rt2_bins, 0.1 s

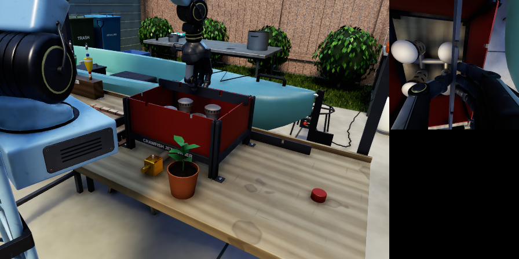R 676 133 236, 15 2 -99, 96 24 15, 1, tips 0 -14 175, 30 11 177, 0 11 178, -30 11 178. Base. Camera -96 -614 544, 65 63 -42, 71 -71 3

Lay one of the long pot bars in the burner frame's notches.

0 128 128 128 128 128 128 255 128 122 130 128 131 129 128 132 130 128 132 130 128 128 128
